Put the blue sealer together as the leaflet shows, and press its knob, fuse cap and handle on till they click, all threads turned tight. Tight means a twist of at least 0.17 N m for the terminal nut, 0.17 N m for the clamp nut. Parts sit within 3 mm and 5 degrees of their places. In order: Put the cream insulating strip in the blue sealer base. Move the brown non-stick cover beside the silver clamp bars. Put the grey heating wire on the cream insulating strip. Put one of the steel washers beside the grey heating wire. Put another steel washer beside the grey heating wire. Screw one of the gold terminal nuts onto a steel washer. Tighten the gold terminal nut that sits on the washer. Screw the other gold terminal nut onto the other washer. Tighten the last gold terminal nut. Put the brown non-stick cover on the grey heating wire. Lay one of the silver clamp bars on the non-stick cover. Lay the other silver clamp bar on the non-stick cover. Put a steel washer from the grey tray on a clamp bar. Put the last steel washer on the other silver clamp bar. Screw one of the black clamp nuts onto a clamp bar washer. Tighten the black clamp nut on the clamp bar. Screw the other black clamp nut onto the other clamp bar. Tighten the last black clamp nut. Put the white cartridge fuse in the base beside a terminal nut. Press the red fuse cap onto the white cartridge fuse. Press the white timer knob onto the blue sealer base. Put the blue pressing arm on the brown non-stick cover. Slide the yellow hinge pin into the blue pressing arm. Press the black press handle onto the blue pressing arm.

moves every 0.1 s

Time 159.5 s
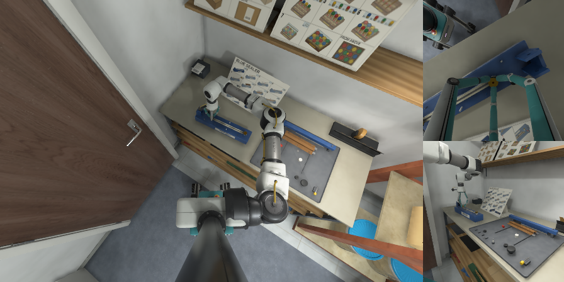C569 R500754396499600501511499599018t500485698i514506698m487509698e569666341

R498500498500573500500
R498500498500573500500
R498500497500574500500
R498500497500574500500
R497500497500574500500
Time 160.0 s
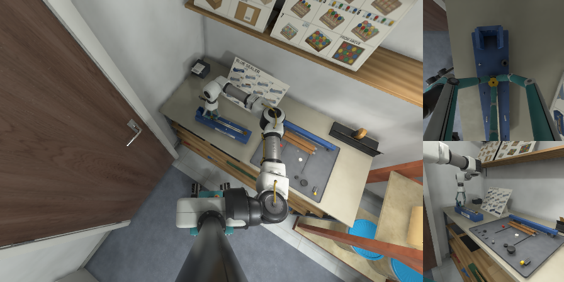C569 R500754396500600501593499537018t500484698i514506698m487508698e568666341

R497500498500573500500t500518494i477485490m519481490
R497500498500573500500
R497500498500574500500
R497500498500574500500
R497499498500574500500m518480490
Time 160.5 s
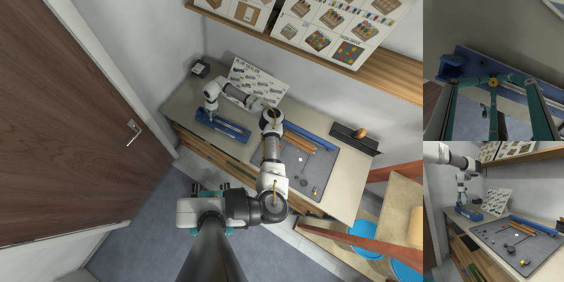C568 R500755396501600500575499434018t500484698i514506699m487508698e567667341

R497499498500573500500
R497499499500573500500
R497500499500573500500
R497500499500574500500
R498499499500574500500
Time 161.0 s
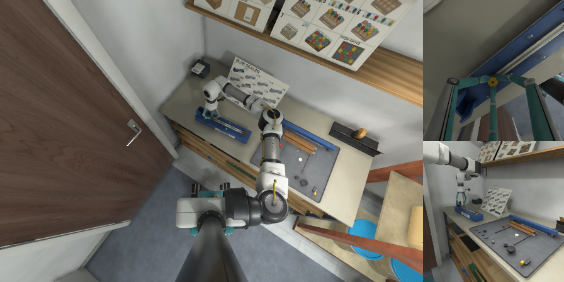C568 R499755396501600499477499403018t500484698i514506698m486507698e567669341

R498499499500574500500
R498499500500574500500e500500500
R498500500500573500500
R499499500500573500500
R499499499500573500500
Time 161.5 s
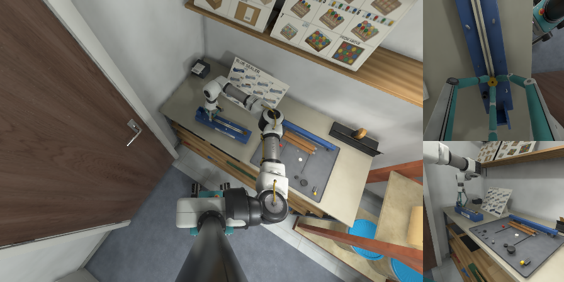C568 R499755396500600499406499465018t500483699i513505698m486506698e568669341

R500499499500568500500
R500500499500560500500t500518494i481487491m517485492
R500500499500543500500t500508498i492494497m508493497
R500499498500525500500t500499500i501500500m501500500
Ri501500500m499500500
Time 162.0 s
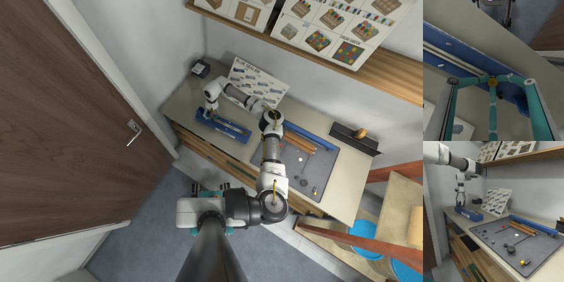C568 R499755396499600500413499550019t500483699i513506699m485507699e569670341

Rt500498500i501500500m499500500
Rt500498500i502500500m498499500
R499499499t500497500i502501500m499499499
Rt500499500m499499499
hold
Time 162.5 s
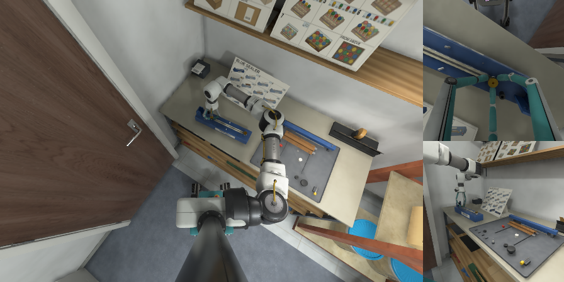C569 R499755396499600500416499554026t500479699i516508699m482508698e569670340

hold
hold
hold
hold
hold
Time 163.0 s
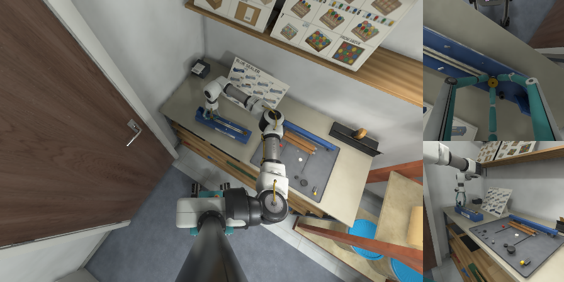C569 R499755396499600500416499554026t500480699i516508699m482508698e569670340

hold
hold
hold
hold
hold
